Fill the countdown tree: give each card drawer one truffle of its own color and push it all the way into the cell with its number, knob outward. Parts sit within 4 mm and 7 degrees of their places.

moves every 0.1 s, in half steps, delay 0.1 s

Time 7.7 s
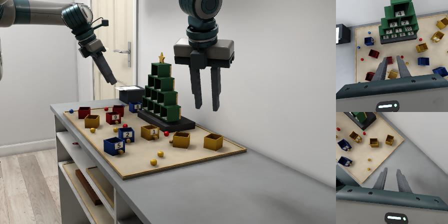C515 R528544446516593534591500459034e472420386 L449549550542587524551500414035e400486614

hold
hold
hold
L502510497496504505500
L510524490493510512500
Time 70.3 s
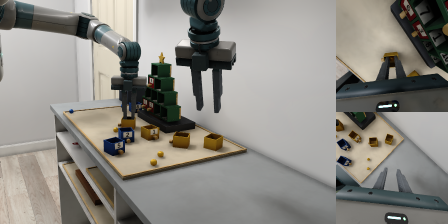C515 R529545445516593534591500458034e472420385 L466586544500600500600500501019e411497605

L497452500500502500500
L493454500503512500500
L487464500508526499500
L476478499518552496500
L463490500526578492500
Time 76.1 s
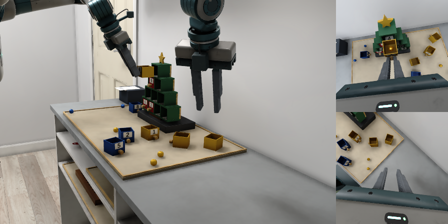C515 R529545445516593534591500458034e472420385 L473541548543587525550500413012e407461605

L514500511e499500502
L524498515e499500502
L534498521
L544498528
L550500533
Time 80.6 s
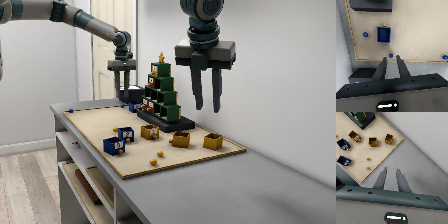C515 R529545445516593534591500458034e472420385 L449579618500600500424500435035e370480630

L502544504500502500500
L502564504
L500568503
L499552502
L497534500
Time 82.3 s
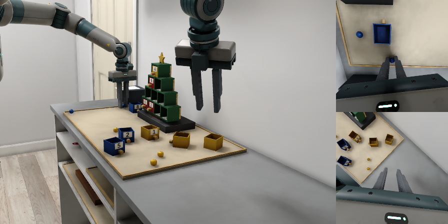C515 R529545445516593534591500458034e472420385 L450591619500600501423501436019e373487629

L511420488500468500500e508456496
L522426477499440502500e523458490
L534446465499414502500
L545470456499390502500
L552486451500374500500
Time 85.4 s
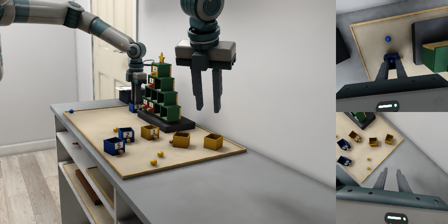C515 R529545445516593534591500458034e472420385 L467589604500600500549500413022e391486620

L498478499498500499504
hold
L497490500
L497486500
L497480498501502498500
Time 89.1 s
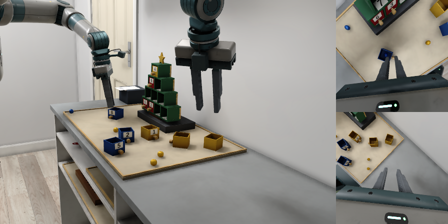C515 R528545445516593534591500458034e472420385 L444578569519598502509501400029e377487627

L479500464516388465500e577600450
L478504463521388466500e612594424
L482516471522400471500e622566417
L489528484520418477500e612536421
L497532498515444486500e579514444
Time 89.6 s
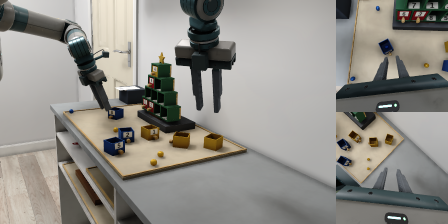C515 R529545445516593534591500458034e472420385 L440579562529591530572501430029e389506619

L501530506e545506466
L501520508
L498512506501494498500
L498504503
hold
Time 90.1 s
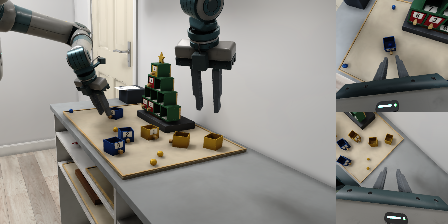C515 R529545445516593534591500458034e472420385 L440584562525587543587500450029e399508612

hold
L506510512500498500500
L512522524502498501500
L516530532
L516530532
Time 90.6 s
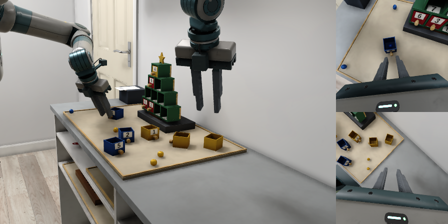C515 R529545444516593534591500458034e472420385 L441586564524587544587500451029e398509613

L510524523
L506514515
hold
hold
hold
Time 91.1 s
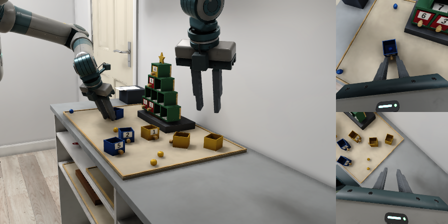C515 R529545445516593534591500458034e472420385 L444590568524587544587501451029e396510614

L499498502500498500472
hold
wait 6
L496500502
hold
hold
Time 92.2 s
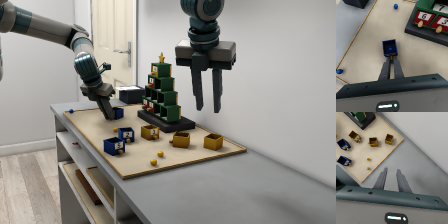C515 R529545445516593534591500458034e472420385 L444590568524587544588501452012e396510614

hold
L497482500
L498462499498502499500
L505436494498504499500e506460505
L511422486500508500500e517448500
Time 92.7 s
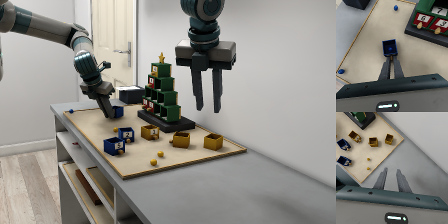C515 R529545445515593534591500458034e472420385 L444587568524587544587500451012e396509614

L526432469500516500500e529450492
L539454454502524501500
L558478436500536500500
L572492421500544500500
L584498411501550498500e560490450
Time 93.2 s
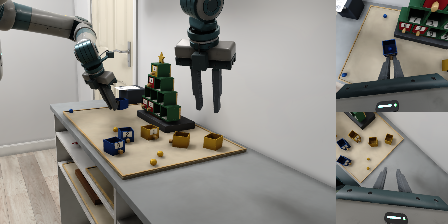C515 R529545445516593534591500458034e472420385 L450578561529587540580501440012e401502612

L591500406501552498500e561486448
L586500412500550497500e552484454
L578500423498544499500
L570500447498534499500
L564500468498526499500
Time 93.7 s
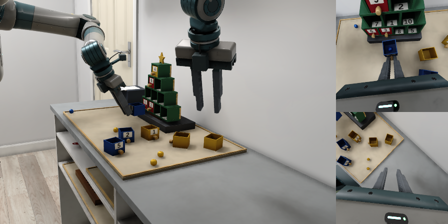C515 R529545444516593534591500458034e472420385 L467578545540586530558501418012e412499603

L554498488
L540498500
L524498505
hold
hold
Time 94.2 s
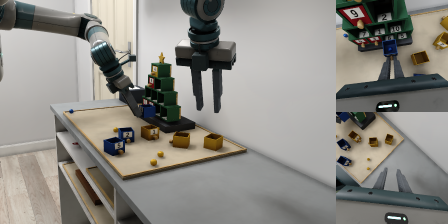C515 R529545445516593534591500458034e472420385 L476578543543587526550501413012e414498601

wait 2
L502498504500502500500
L508500506
L516498512
L524498515
L535498524502500501500e503486500
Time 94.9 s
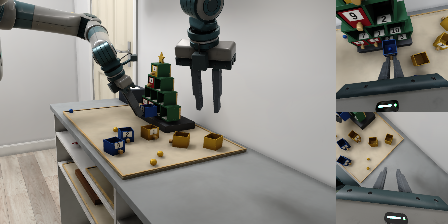C515 R529545445516593534591500458034e472420385 L477578543543587525549500413012e414498601

L544498528
L552498531500500500500
L553500532
L547498528
L536498522
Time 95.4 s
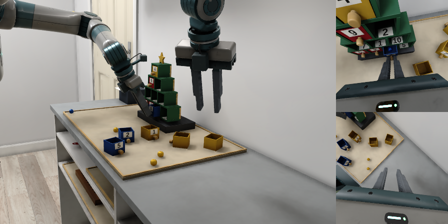C515 R529545445516593534591500458034e472420385 L485579548543587526550501413012e414496601

L522498514
L511498508500500500510
L505498504
hold
hold
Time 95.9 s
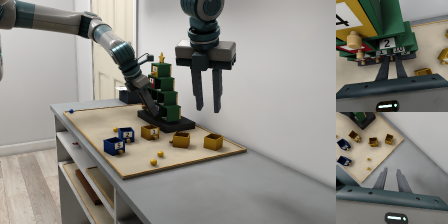C515 R529545445516593534591500458034e472420385 L491579551542587525550501413022e415496601

hold
hold
L485496494
L469494484
L441490468495498506500e500496500
L418488453491494516500e502490501
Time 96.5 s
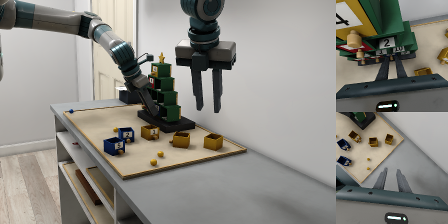C515 R529545445516593534591500458034e472420385 L490578550542587525549501413022e414496601

L397488440481488528500e504494495
L384490431474482541500e505500494
L376490425466478549500e500502500
L376494422463478552513
L389500432465480546500
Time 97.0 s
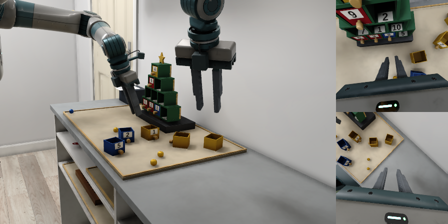C515 R529545445516593534591500458034e472420385 L472577540525595517556500417022e415495601

L409504444471484538500
L438510463480488527500
L464514478
L483510490
hold
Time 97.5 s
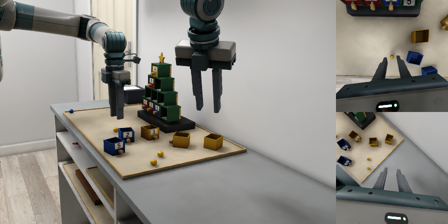C515 R529545445516593534591500458034e472420385 L456578530502600501564500423035e413499602

hold
hold
hold
L496522502498500499500
L498546503
L498564503
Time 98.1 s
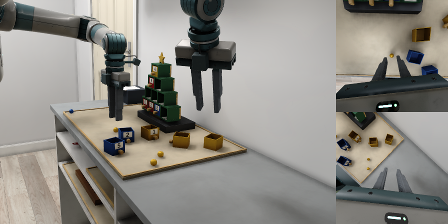C515 R529545445516593534591500458034e472420385 L456579529500600500564500424035e413500602

L499566502
L497552500
L497534500
hold
hold
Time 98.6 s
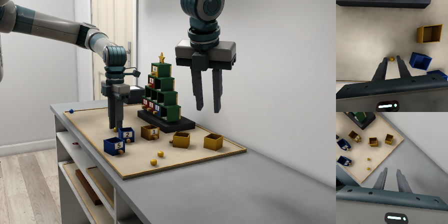C515 R529545445516593534591500458034e472420385 L456590529500600500565500424035e412508601

hold
L497500500500500500481
hold
hold
hold
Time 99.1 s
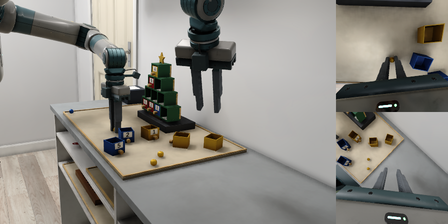C515 R529545445516593534591500458034e472420385 L456591529500600500565500424019e412508601

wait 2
L499482502
L500464500
L512438497
L530422490500502500500
L561426476e542452464
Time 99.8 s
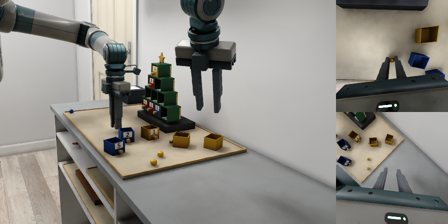C515 R529545445516593534591500458034e472420385 L457586529501600500564499424019e412506601

L595442464499504502500e558462439
L622466451499506502500e572476414
L635482446500506500500e574488401
L626494452
L606500459500504497500
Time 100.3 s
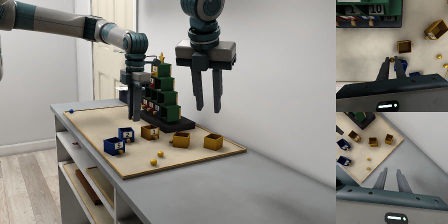C515 R529545444516593534591500458034e472420385 L476577522498600499562501422019e423499590

L570506473
L539508484
L518506493
hold
hold
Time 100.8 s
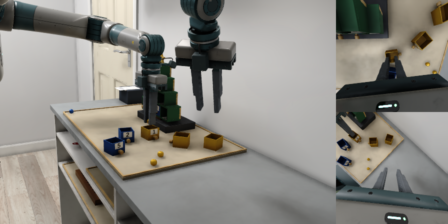C515 R529545445516593534591500458034e472420385 L488578517499600499561500421019e430500579

hold
hold
L497506500501500498500
L496516502
L496532502
L496544502
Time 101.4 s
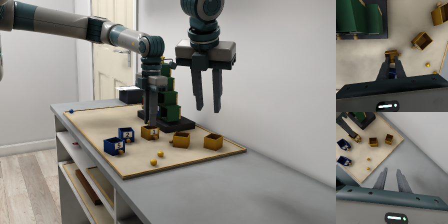C515 R529545445516593534591500458034e472420385 L488580517500600500561500421019e430500579

L497548500
L497546500
L498536499
L497526500
L497516500
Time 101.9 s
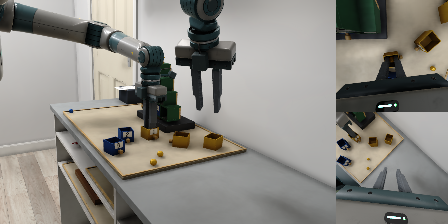C515 R529545445516593534591500458034e472420385 L488588517500600500561500421019e429505578

L497508500500500500510
L497502500500500500503
L497498500
L497486500
L497476500
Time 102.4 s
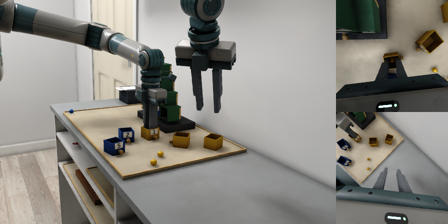C515 R529545445516593534591500458034e472420385 L488590517500600500561500421022e429507577

L499474502
L497480500500500500504
L497488500
L497490500
L497486500
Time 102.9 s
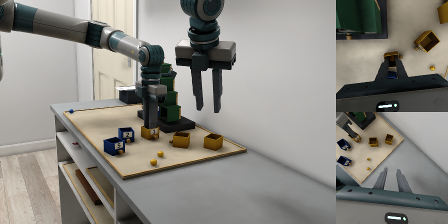C515 R529545445516593534591500458034e472420385 L488587517500600500561500421024e429505578

L496478502501502498500
L492478507501512498500
L486482515500524500500
L477488528500544500500
L467494538500566500500
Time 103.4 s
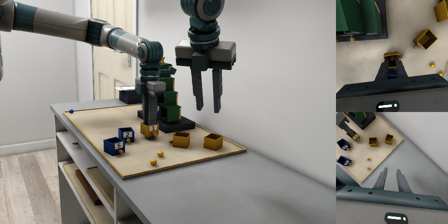C515 R529545444516593534591500458034e472420385 L487584518500600500556500417024e429503579

L457496550500588500500
L448498559500606500500
L442498567500620503500
L439498572500626503500
L438496573500630503500
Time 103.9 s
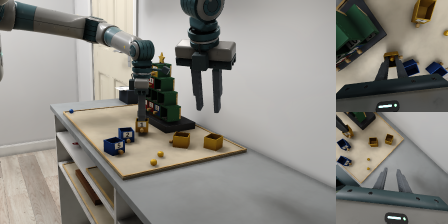C515 R529545445515593534591500458034e472420385 L479583528501600500498500400024e423501589

L439498572500628500500
L442498567500618500500e453476560
L450498560500604500500e457480550
L460504547500584503500
L469510534499564502500
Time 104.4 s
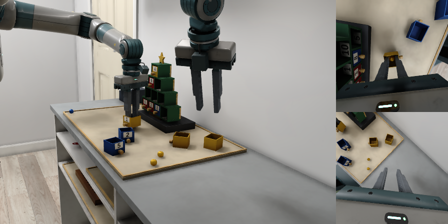C515 R529545445515593534591500458034e472420385 L469583541501600501428501431024e414497602

L479516522499542502500
L486516515500524500495
L492512507
hold
hold
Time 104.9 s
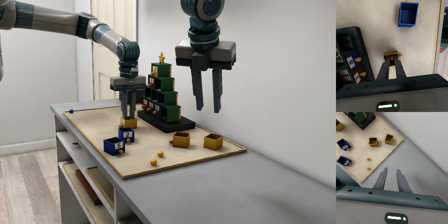C515 R529545445516593534591500458034e472420385 L466586545500600500414500450019e410497605

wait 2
L497486500
L497472500
L497456500
L497450500500498500500
L494454498497488498500
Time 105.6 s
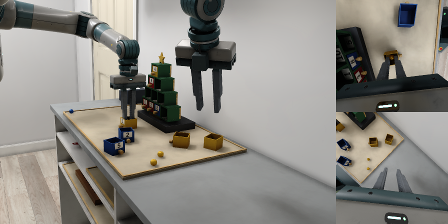C515 R529545445516593534591500458034e472420385 L465583544500600500413501450019e410496606

L489464494494474495500
L478478489486448489500
L469490482480422483500
L460498477478400476500e428584546
L456500475478388469510e420618540
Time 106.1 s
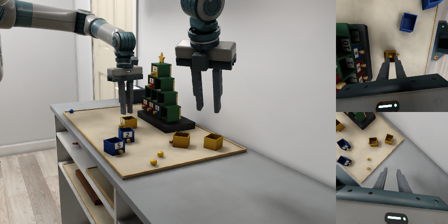C515 R529545445515593534591500458034e472420385 L463577543505600496426501433019e406494610

L456502475482384464500e429636522
L457502478487382460500
L458502476493380460500
L459502474498378459500
L466510479503388460500e541592428
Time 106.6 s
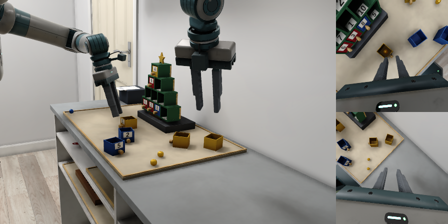C515 R528545445516593534591500458034e472420385 L455578539530595499491502400029e394515613

L478522486505404466500e557558428
L491530496506430475500e555524444
L500532503e541498466
L504524505503480492500e525490484
Le511490496
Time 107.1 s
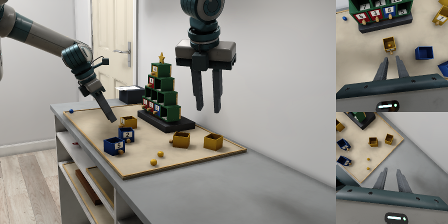C515 R529545444516593534591500458034e472420385 L452582536543587523548500412029e402526602

L500506503
hold
hold
hold
L510510507500496500500e507486500
